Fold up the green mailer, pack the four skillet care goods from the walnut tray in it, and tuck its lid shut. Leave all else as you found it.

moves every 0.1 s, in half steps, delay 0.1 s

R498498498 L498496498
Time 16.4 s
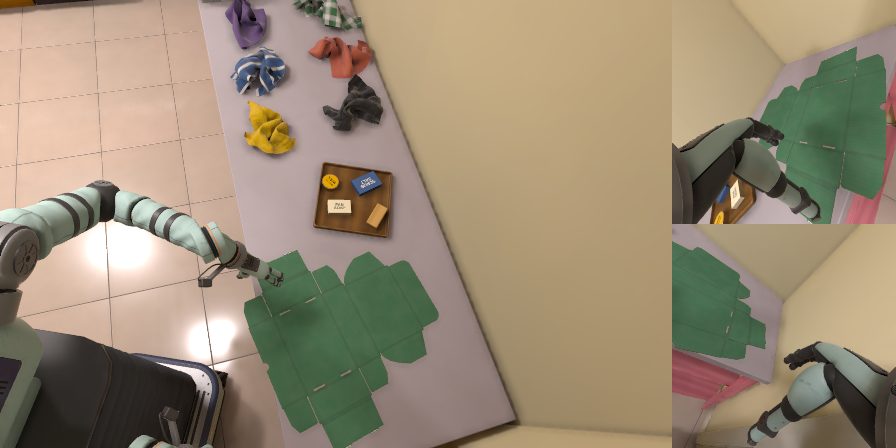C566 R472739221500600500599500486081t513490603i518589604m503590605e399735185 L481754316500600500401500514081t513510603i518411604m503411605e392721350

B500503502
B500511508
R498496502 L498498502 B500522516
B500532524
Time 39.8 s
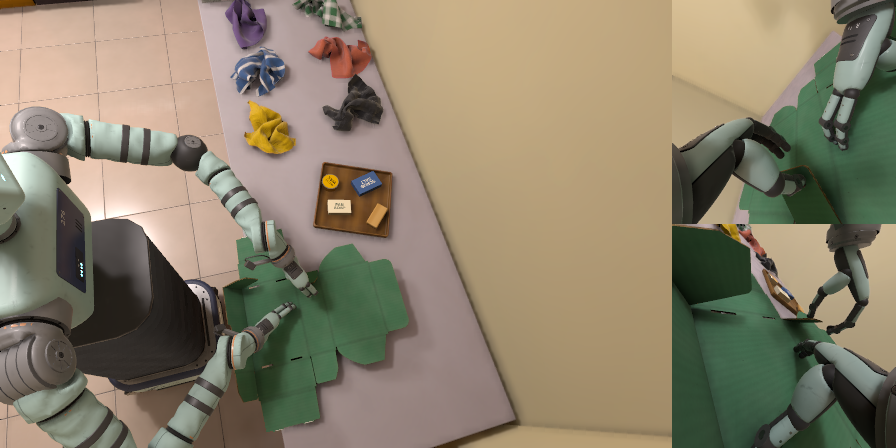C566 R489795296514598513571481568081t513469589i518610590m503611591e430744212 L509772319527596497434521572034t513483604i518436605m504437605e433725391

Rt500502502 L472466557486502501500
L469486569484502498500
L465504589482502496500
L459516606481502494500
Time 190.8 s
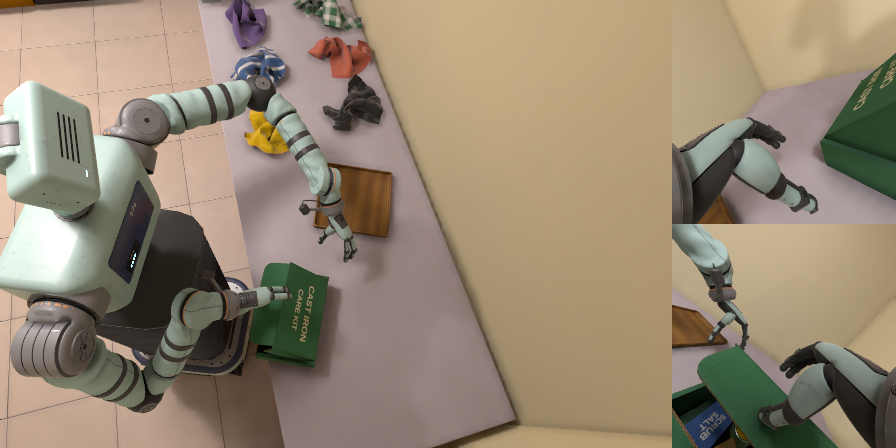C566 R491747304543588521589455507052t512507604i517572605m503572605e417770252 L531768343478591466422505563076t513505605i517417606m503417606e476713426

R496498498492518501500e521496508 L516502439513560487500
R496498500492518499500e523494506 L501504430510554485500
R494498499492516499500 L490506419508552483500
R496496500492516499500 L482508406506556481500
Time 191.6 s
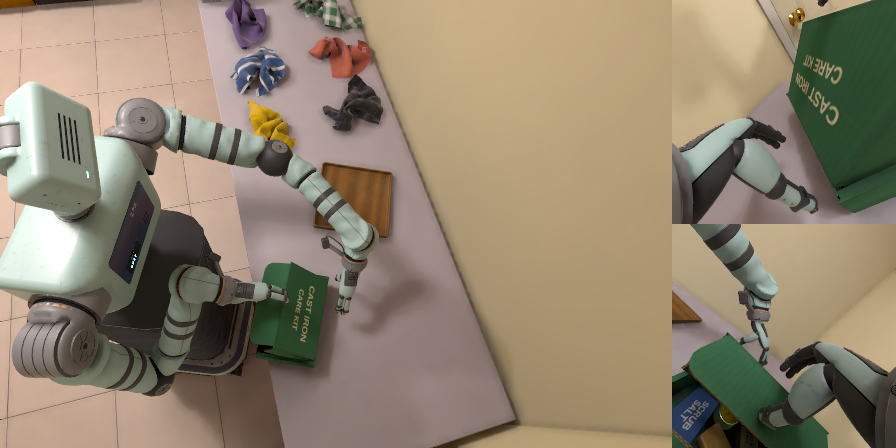C566 R490748303545589498589455490053t513507604i517572605m503572605e422771261 L533773310486599499500501600076t513505605i517417606m503417606e487718381

R498498502496508500500 L475522487500510496500
L474526501
L479520506
hold
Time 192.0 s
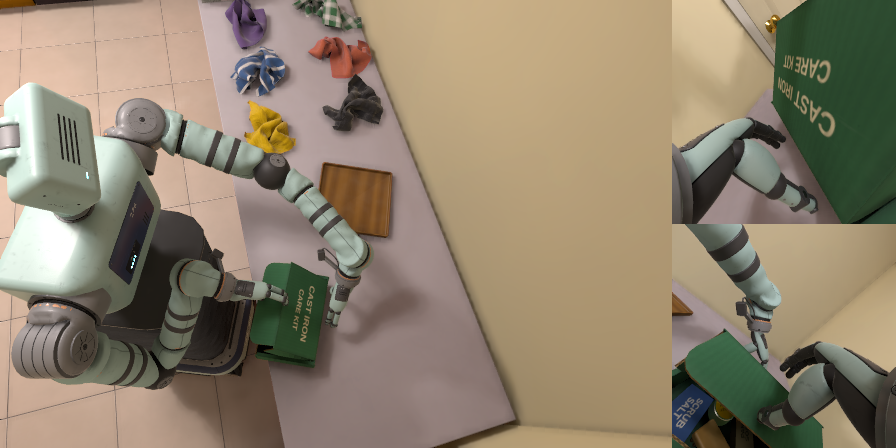C566 R490748303545589493588454486053t513506604i517572605m503572605e422771264 L528778305490599501511500599076t513505605i517417606m503417606e486721376

L496498500
hold
hold
hold
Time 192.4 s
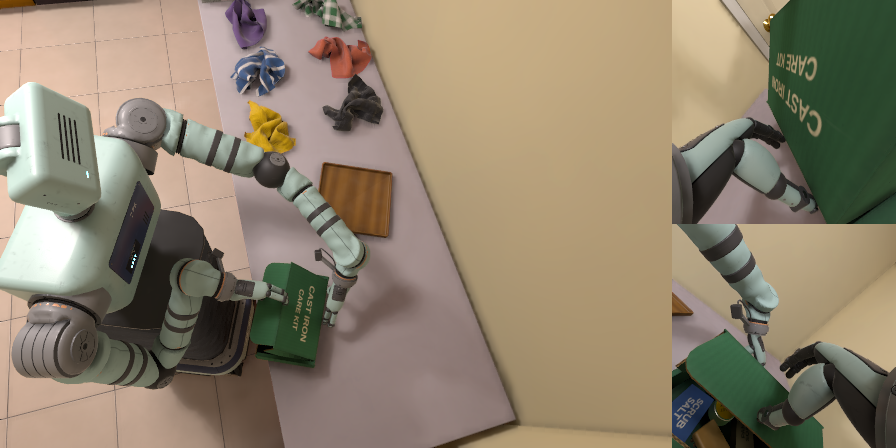C566 R490748303545589493588454486053t513506604i517572605m503572605e422771264 L527779306489599501511500599076t513505605i517417606m503417606e486722377

hold
L498496504
R500498500t500499501
L498498502
R498498500
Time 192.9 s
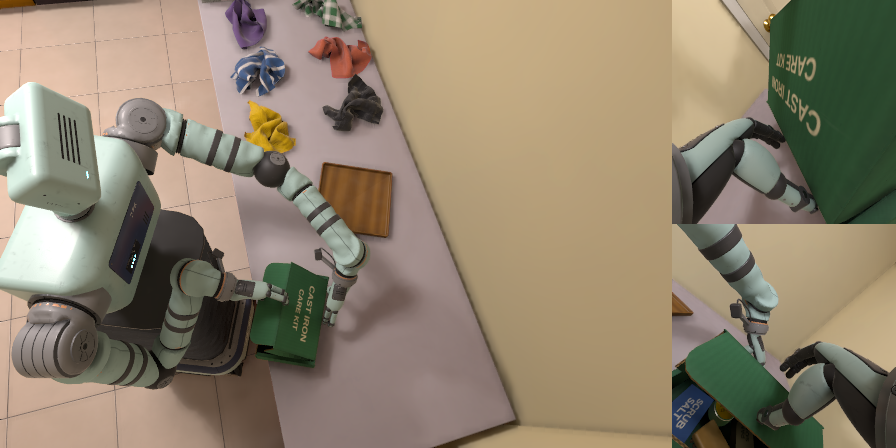C566 R491748303545589493588454486053t513506605i517572605m503572605e422771264 L527779306489599501511500599076t513505605i517417606m503417606e486722378

hold
R498500500
R506514497500496502500t500500499 L494496503500496500500
R515532494500492502500 L491496507500492500500
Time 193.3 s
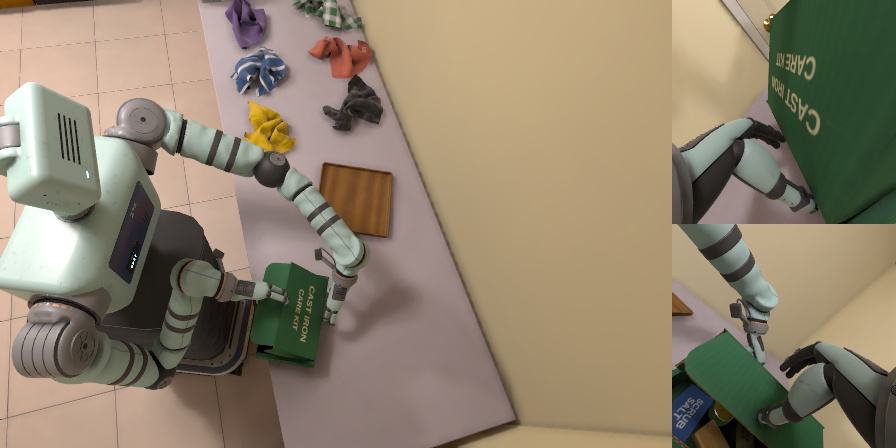C566 R491748303545589493588455486053t513506605i517572605m503572605e422771263 L527779306489599501511500599076t513505605i517416606m503417606e486722378

R511544495498494496500
R504552496499498488500e489490430 L496498502
R504554496498500482500e491486431
R506552497498500478500t500501500e492486441
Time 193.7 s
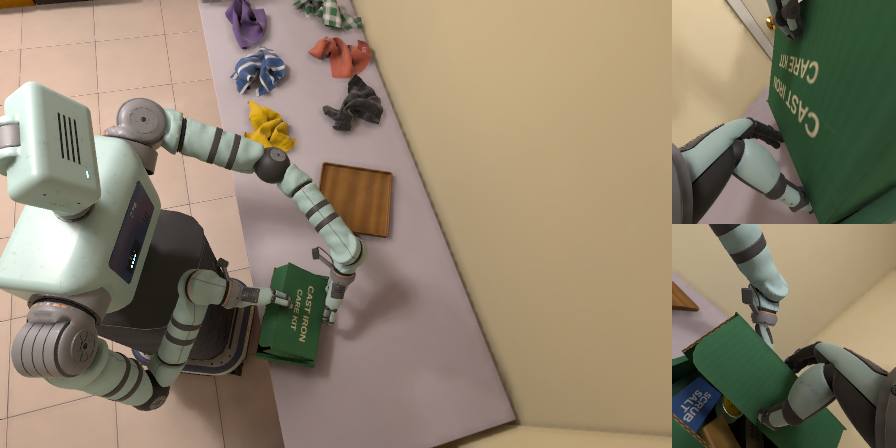C566 R493759302550587494586450489054t513506604i517572605m503572605e420770252 L526779307489599501508500600075t512505605i517417606m503417606e486722381

R500544500497500476500e491488453
R490536503496500477500 Lt502501500
R486528503i501499500
R486520503502500500500t499503500
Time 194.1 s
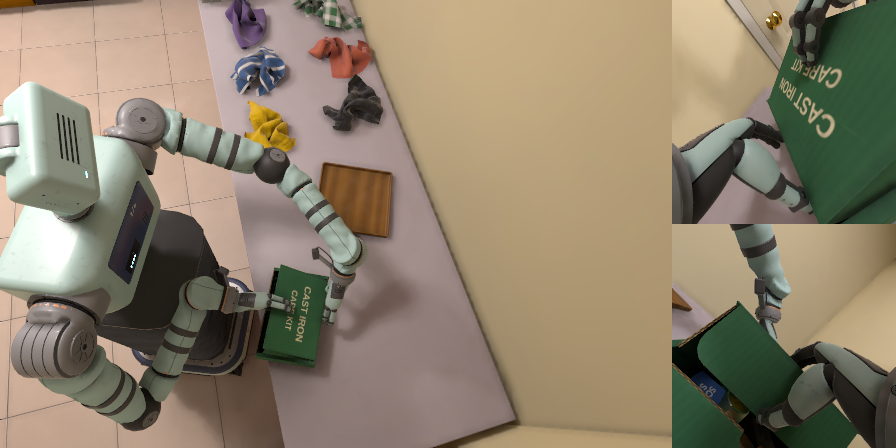C566 R493768302563577492577436490055t513505604i517573605m503573605e417767242 L526779307489599501508500600076t512505604i517417606m503417606e486722381

R485514505502500516500 Lt502500500
R488510503505500533500
R492508503506500539500t500504500i500497500e499510532
R492508503504500537500i500496501m500497500
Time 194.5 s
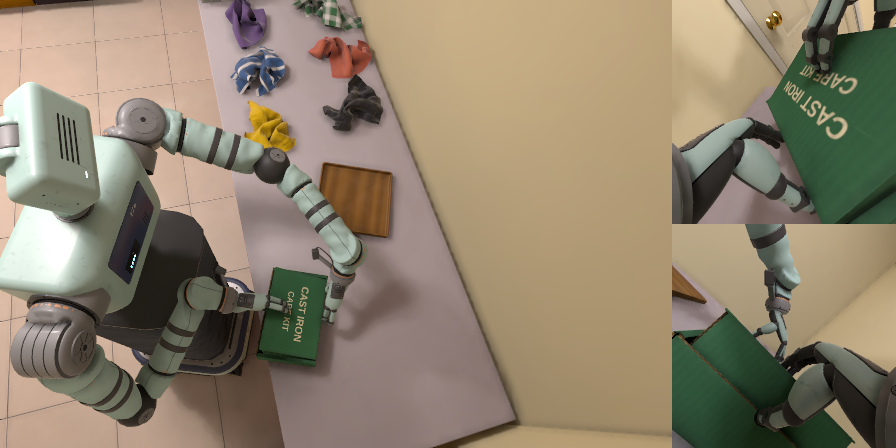C566 R490771302550586494586450489055t512506604i518574605m503574605e414769244 L526779307489599501508500600076t513505604i517417606m503417606e486722381

R494510503504498537500t501500500 Lt500499500
R494512501504500539500m501497500 Lt499500500
R494514501504500537500m501497500e505508547
R494516503504500535500t500499500m500496500e517502528
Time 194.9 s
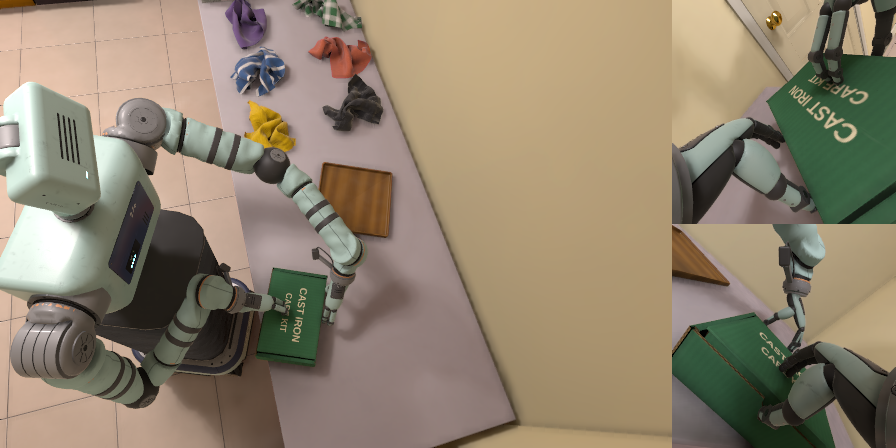C566 R488775302523597497596477488052t513508604i518571606m504573605e414771253 L526779307489599501508500600076t513505604i517417606m503417606e486722381

R496510502502500522500i499499500m500497500e517498514
Re506500503
R498508500
R498506500m500495500
R498494500500500500500e509498493
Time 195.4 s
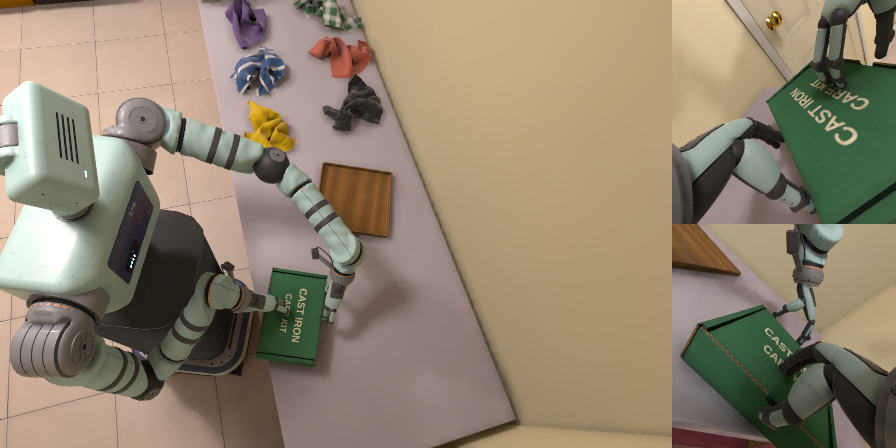C566 R487776303512599499599488488054t513507604i518573606m503574605e416771258 L526779307489599501508500600076t513505604i517417606m503417606e485722381

R498480500500500498500i500497499m500494500e519494490
R498470500i500499499m500499500e516496500
R496468500500502496500i500502499m500502500
R496478500i500502500m500503500
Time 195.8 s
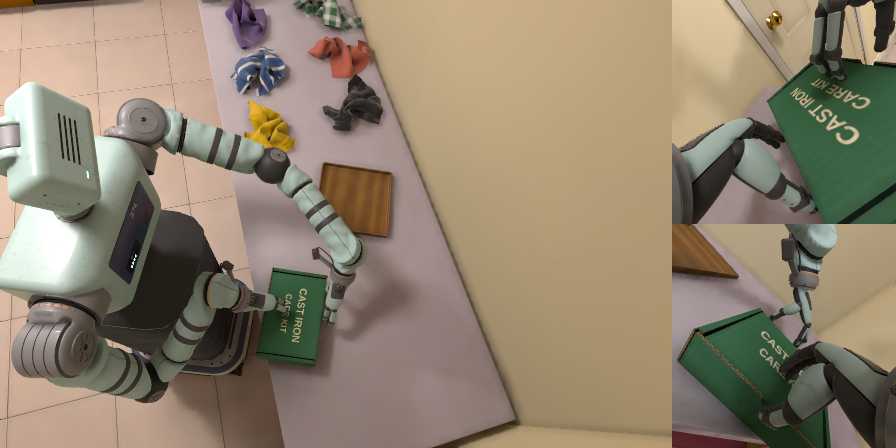C566 R488772303513599499598487488050t513507604i517570605m503569605e419771257 L526779307489599501508500600076t513505604i517417606m503417606e486722381

hold
hold
hold
R500490500 L504474504
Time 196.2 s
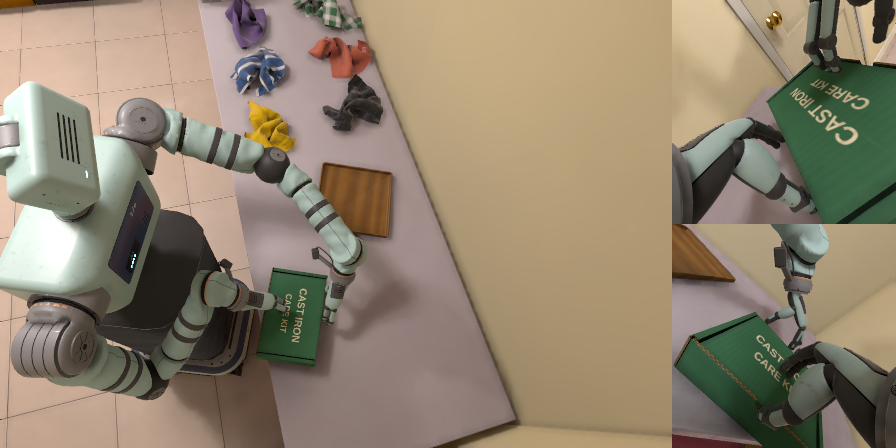C566 R487770303514599499598486487052t513507604i517572605m503572605e419771258 L526779307489599501508500600076t513505604i517417606m503417606e486722381

R500482498 L507452509
R500476496 L508446517
R500470496 L507448525e510468523
R502466496 L504454537
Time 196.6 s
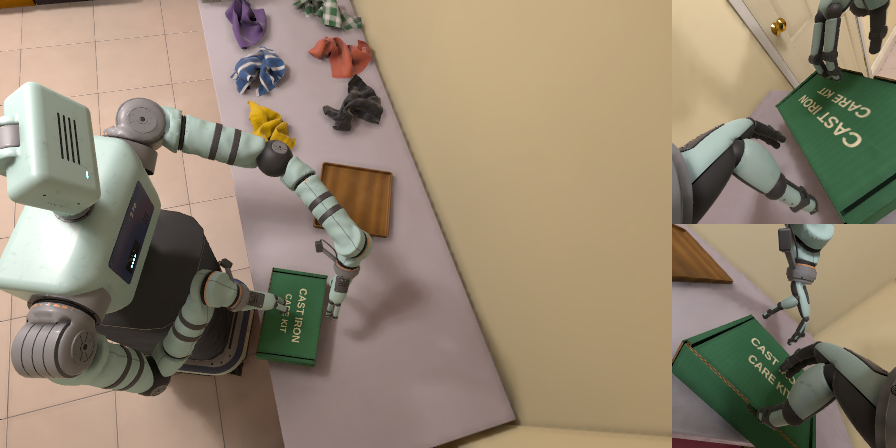C566 R488766302514599499598486487052t513507604i517572605m503572605e420771260 L528770310490599501508500600076t513505604i517417606m503417606e487719384

R503464494 L503462549
R501468494498500500500 L500464560
R500470496 L499466564
R500474496 L498470558
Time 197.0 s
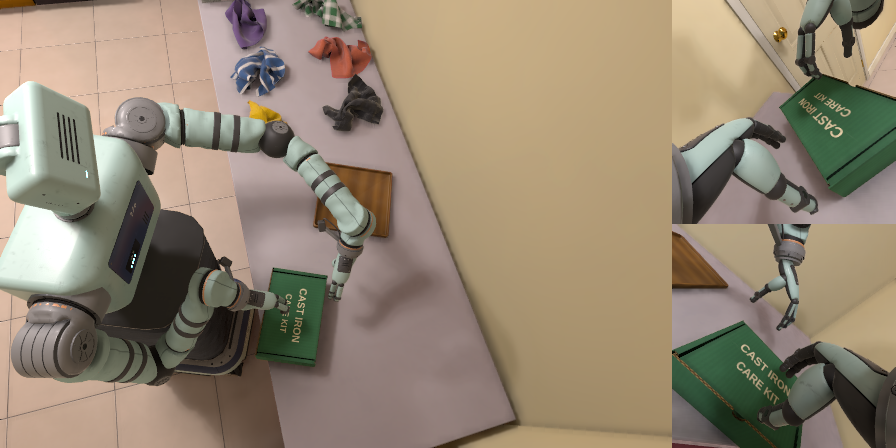C566 R489759301514599498598486488052t513507604i517572605m503572605e421771266 L529762321490599500508500600076t513505604i517417606m503417606e488713394

R500480496 L497474548
L497484526
hold
L498498498
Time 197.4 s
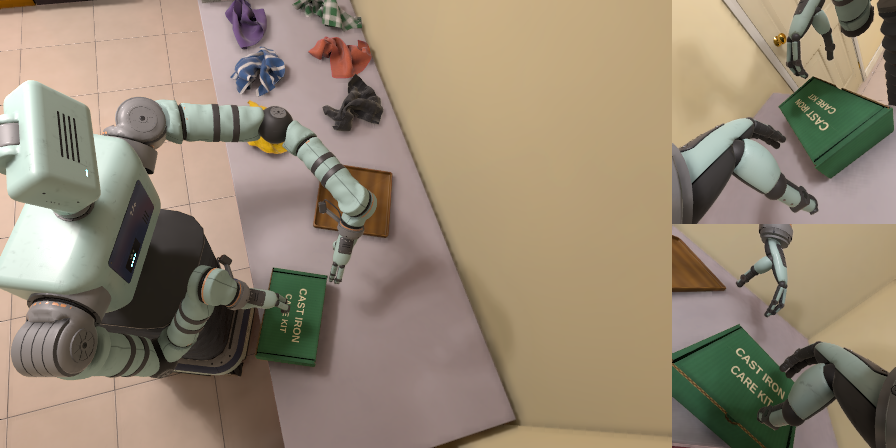C566 R489756300514599498598486488052t513507604i517572605m503572605e423770270 L529758330489599500508501600076t513505604i517417606m503417606e487711403

R498496498
hold
hold
hold
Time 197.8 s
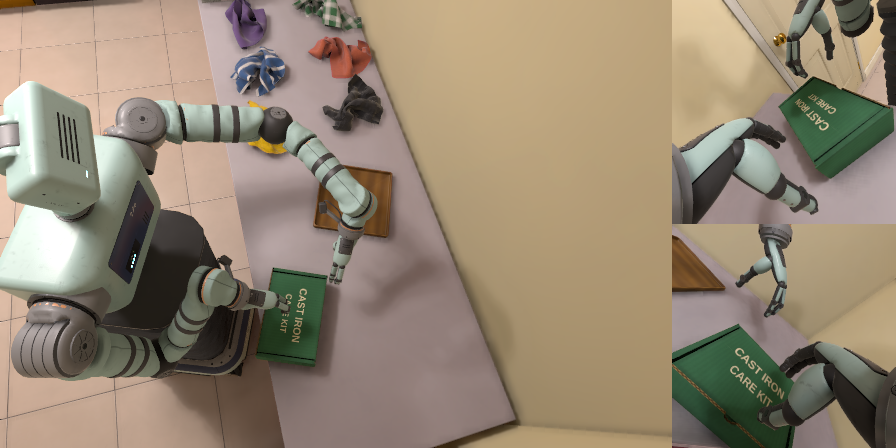C566 R489756300514599498598486488052t513507604i517572605m503572605e423770270 L529758329489599500508500600076t513505604i517417606m503417606e487711403

R498496500
hold
hold
hold
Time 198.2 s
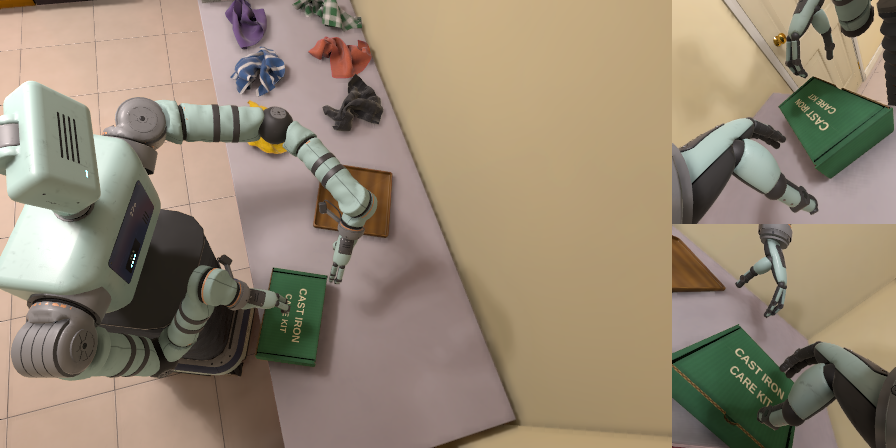C566 R489756300514599498598486488052t513507604i517572605m503572605e423770270 L529758329489599500508500600076t513505604i517417606m503417606e487711403

hold
hold
hold
hold
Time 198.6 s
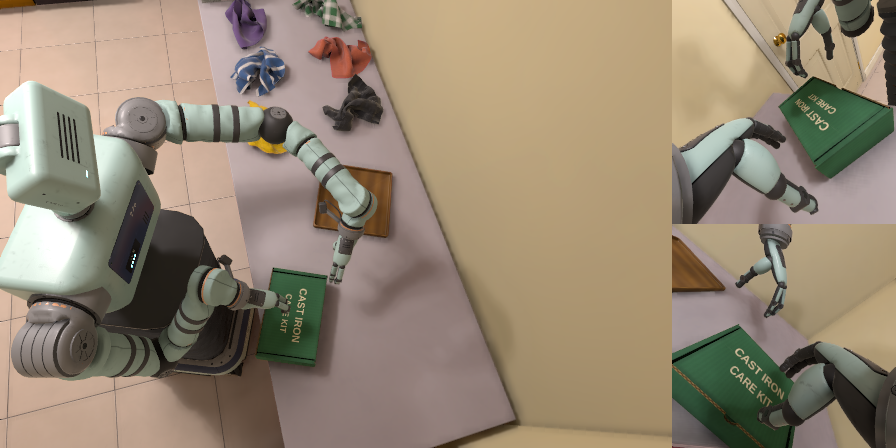C566 R489756300514599498598486488052t513507604i517572605m503572605e423770270 L529758329489599500508500600076t513505604i517417606m503417606e487711403

done
